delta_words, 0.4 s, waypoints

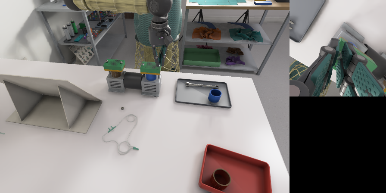R 42 410 632, 0 100 -1, -99 0 -14, 8. Base. Camera 603, -4 71 71, 100 5 0

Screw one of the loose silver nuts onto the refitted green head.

R down 14 away 8 tipaway 0 close 8 B500500499
